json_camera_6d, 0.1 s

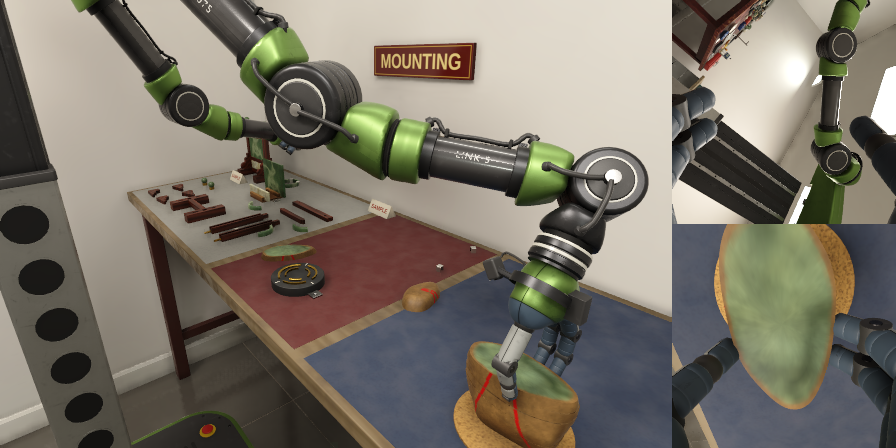R 236 183 538, 3 91 40, 82 -25 51, 58, tips 0 -38 145, 12 39 147, -12 36 146. L -89 -232 1097, -7 38 -92, 62 -70 -34, 91, tips 0 55 145, 12 -54 146, -12 -54 146. Base. Camera 480, -4 -93 -38
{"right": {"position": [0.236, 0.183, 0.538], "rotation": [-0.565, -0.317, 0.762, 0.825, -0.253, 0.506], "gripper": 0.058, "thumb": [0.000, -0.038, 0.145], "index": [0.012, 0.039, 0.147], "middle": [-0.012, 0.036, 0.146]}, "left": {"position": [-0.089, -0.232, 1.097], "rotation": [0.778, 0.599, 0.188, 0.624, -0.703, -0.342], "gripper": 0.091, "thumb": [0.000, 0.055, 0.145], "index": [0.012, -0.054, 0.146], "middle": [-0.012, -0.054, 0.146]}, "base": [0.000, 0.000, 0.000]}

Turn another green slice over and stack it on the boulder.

{"right": {"position": [0.236, 0.182, 0.537], "rotation": [-0.565, -0.318, 0.762, 0.825, -0.253, 0.506], "gripper": 0.060, "thumb": [0.000, -0.039, 0.145], "index": [0.012, 0.041, 0.147], "middle": [-0.012, 0.038, 0.146]}, "left": {"position": [-0.089, -0.232, 1.097], "rotation": [0.779, 0.599, 0.188, 0.623, -0.704, -0.341], "gripper": 0.092, "thumb": [0.000, 0.055, 0.145], "index": [0.012, -0.054, 0.146], "middle": [-0.012, -0.054, 0.146]}, "base": [0.000, 0.000, 0.000]}
